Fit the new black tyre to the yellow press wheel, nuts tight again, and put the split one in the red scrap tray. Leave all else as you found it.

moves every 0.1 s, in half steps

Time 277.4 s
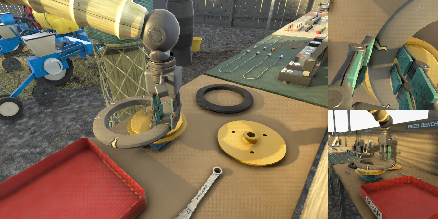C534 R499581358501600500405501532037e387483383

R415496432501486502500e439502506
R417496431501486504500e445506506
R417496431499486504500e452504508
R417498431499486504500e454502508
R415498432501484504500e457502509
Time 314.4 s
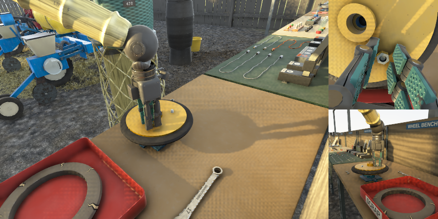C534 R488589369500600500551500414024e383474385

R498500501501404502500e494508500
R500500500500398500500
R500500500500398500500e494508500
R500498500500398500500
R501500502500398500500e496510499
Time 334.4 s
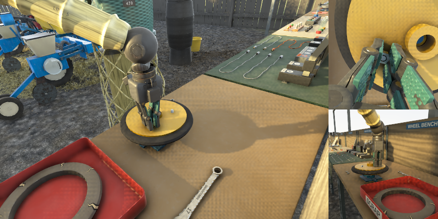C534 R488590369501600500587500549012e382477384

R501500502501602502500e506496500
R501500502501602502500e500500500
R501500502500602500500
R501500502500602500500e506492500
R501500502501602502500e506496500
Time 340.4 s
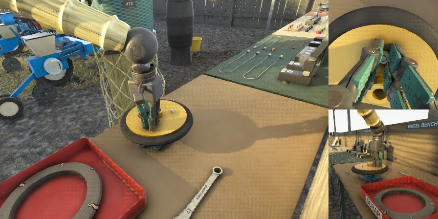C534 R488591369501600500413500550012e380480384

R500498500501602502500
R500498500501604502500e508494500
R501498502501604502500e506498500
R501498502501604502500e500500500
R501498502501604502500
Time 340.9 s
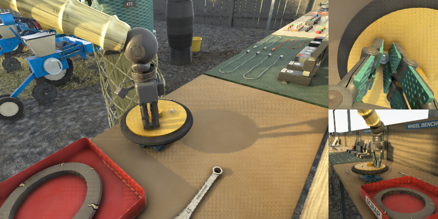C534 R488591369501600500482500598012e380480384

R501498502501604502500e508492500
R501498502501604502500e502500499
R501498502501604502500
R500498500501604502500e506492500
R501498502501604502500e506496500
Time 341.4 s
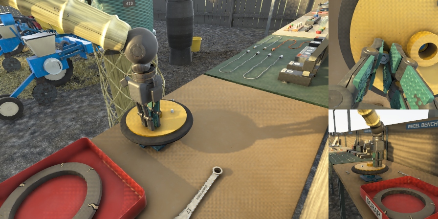C534 R488591369500600500578500563012e382478384

R501498502500604500500e500500500
R501498502500604500500
R500498500501604502500e506492500
R501498502500604500500e500500500
R501498502500602500500
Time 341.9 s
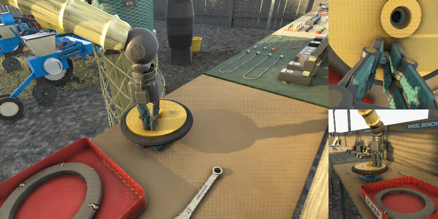C534 R488591369500600500596500472012e382477384

R500498500500576500500
R502498499500538500500e500502500
hold
R502498501500506500500
hold
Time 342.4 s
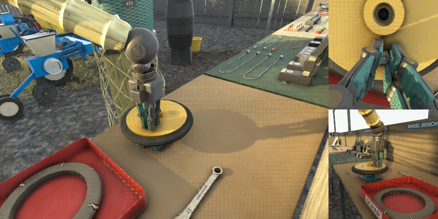C534 R488591369500600500586500450013e383477384

R501498502500504500511
hold
hold
R500500500
hold
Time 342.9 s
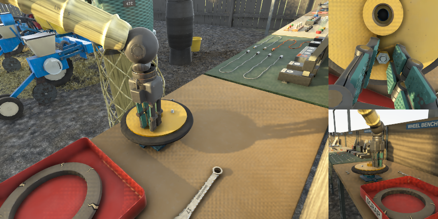C534 R488591369500600500586500448024e382476384

R500484500500500500500
R503460503500498500500
R505452515500484500500
R508464533500464500500e497484503
R513480548500444500500e502492501
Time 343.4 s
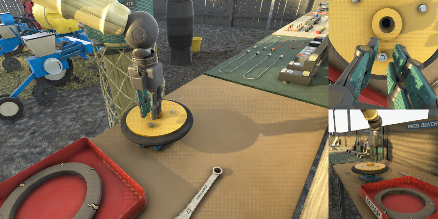C534 R489582374500600500594500465024e381472385

R518494559500430500500e510498499
R518500568500422500500e514502498
R519502569501420502500e522502497
R519500569500420500500e525494499
R519500569502422499500e525496499
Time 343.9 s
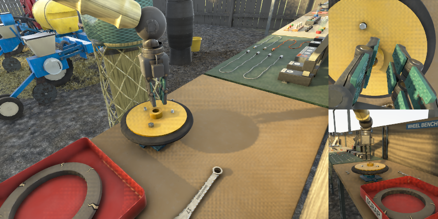C534 R494582392500600499593500536024e386471385

R518500568502422499500e525500499
R518500568500420500500e527500498
R519500569500420500500e533500498
R519500569501422502500e535500498
R518500568501422502500e533498498
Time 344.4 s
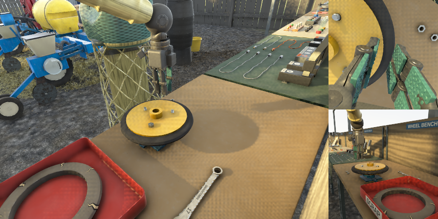C534 R499582410500600499544501590024e394471384

R518500568502420499500e538496501
R516500568502420499500e538494501
R517500570500422500500e540496500
R518502568500422500500e547498503
R518504568500420500500e549498504
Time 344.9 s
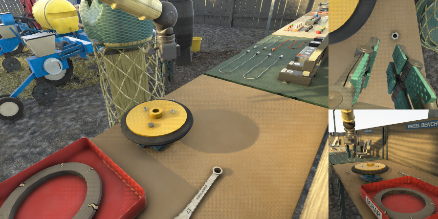C534 R504582429500600499471501596024e405469385

R518522566502424499500e551510503
R517548562502430499500e559528503
R511570545500448500500e552542501
R508584525500470500500e542554500
R501578510500488500500e525556499
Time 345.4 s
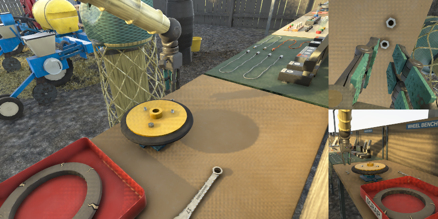C534 R507599441500600500430500571024e419478385

R499556504500496500500
R501532502
R500512500
hold
hold
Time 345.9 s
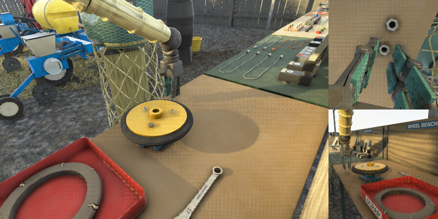C534 R507605441500600500429500571024e421483385

R501502502
R501516502
R498530501
R498534501e502528499
R500526500
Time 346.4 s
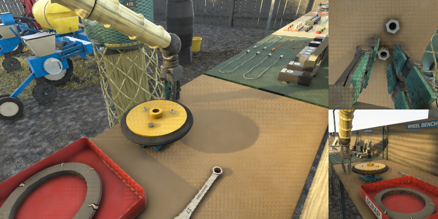C534 R506611441500600500429500571024e423487385

R500516500
hold
hold
R500500500500500500476
hold
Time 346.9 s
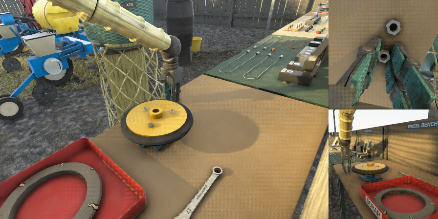C534 R506612441500600500429500571013e423488385

hold
hold
hold
hold
R500474500
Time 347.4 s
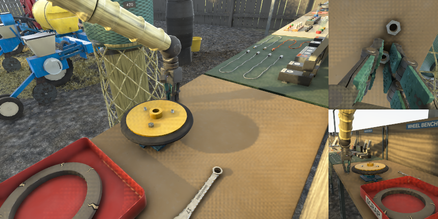C534 R506612441500600500429500571012e423488385

R500446500e487464500
R499418498500498500500e479444500
R496404495500492500500e471432500
R492400480500476500500e459426502
R484410467501460502500e446432502
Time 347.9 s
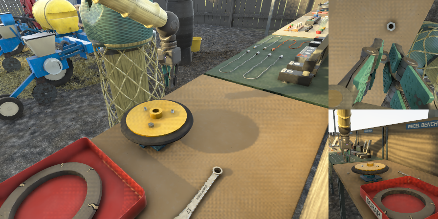C534 R505589438501600499421501561012e416473385

R473434452501442502500e435448501
R468462441501430502500e437468500
R466486435500424500500e439484500
R466498435500424500500e441492499
R464502438500424500500e444496500
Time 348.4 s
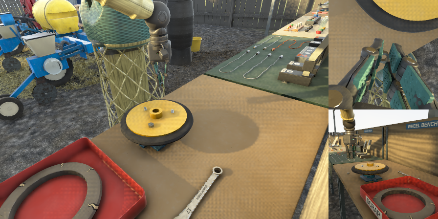C534 R496582422500600500400500500012e399465385

R466502437500422500500e446498502
R466502437500422500500e446500502
R464502438498424501500e449500503
R466500437498424501500e453500504
R467502439500424500500e457504504
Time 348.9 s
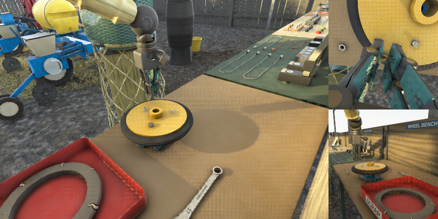C534 R487582405500600500425500434012e384465386

R468502443500428500500e457504504
R472502448500436500500e466506504
R478500461498452501500e474504504
R486500473498466501500e484502503
R494500487500482500500
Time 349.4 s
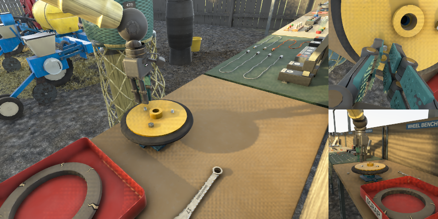C534 R480583394500600500462500408012e376466387

hold
hold
R501514502
R502528501
R502530501
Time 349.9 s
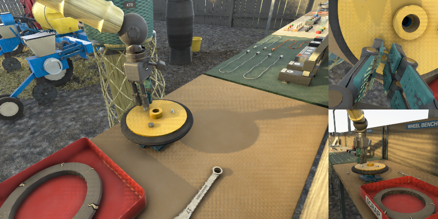C534 R481586394500600500463500407012e376467387

R502522501
R500514500
R500510500e499508498
Re499510498
hold
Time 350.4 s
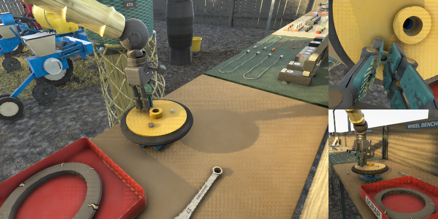C534 R481589393501600500463500407012e377469386

R499504502
hold
R499504502501506502500
R499504502501542502500e502504499
R499504502501580502500
R499504502500600500500e502504499
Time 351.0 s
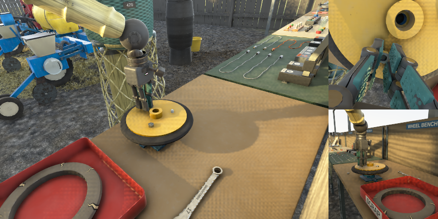C534 R481589393500600500437500422012e378469386

R499504502500604500500e498510499
R499504502501604502500
R499504502501604502500e504506499
R499504502500604500500
R499504502500604500500e502508499
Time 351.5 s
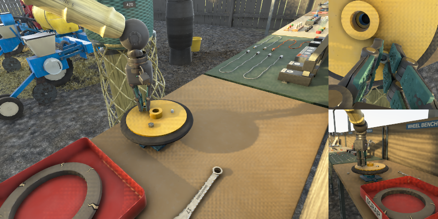C534 R481589393501600499400501507012e377470386

R499504502501604502500
R499504502502604499500e500506500
R499502502500604500500e496508499
R499502502500604500500
R499502502502604499500e500504500
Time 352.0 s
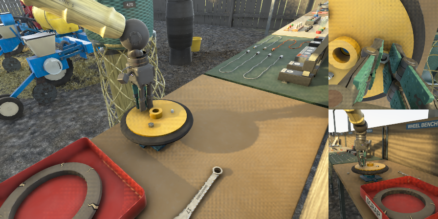C534 R481589393500600499448501586012e377471386

R501502502500604500500e496504499
R501502502500604500500
R501502502502604499500e496508499
R499502502500604500500
R499502502500604500500e494504500
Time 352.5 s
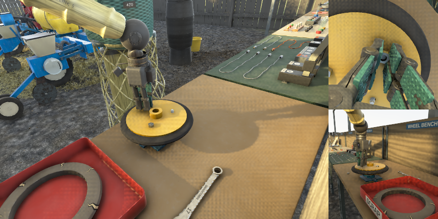C534 R481589393500600500540500592012e377471386

R499502502500604500500e496508499
R499502502500604500500
R499502502500604500500e494502500
R499502502500604500500e494508500
R499502502500604500500e494506500
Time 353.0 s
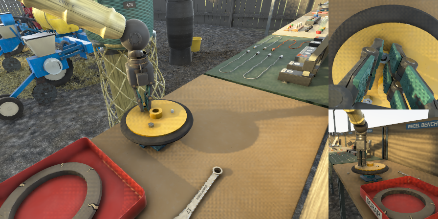C534 R481589393500600500598500520012e376472386

R499502502500604500500e500504500
R499502502498604501500e496508499
R499502502498604501500
R499502502500604500500e500502500
R499502502500574500500
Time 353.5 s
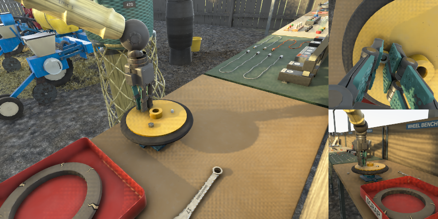C534 R481589393500600500572500431012e376473386

R499502502500532500500
hold
hold
R499502502500502500512
hold
